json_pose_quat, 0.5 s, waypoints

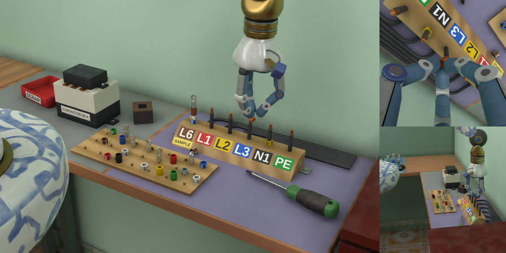R 593 -113 814, 0 0 -100, -40 92 0, 6, tips 0 -12 146, 9 5 146, -9 5 146. Base. Camera -151 -544 1243, 69 54 -48, 62 -78 1
{"arm": {"position": [0.593, -0.113, 0.814], "rotation": [0.001, 0.204, -0.979, -0.002], "gripper": 0.006, "thumb": [0.000, -0.012, 0.146], "index": [0.009, 0.005, 0.146], "middle": [-0.009, 0.005, 0.146]}, "base": [0.000, 0.000, 0.000]}

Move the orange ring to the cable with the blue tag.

{"arm": {"position": [0.593, -0.113, 0.815], "gripper": 0.000, "thumb": [0.000, -0.007, 0.146], "index": [0.005, 0.003, 0.145], "middle": [-0.004, 0.003, 0.146]}}
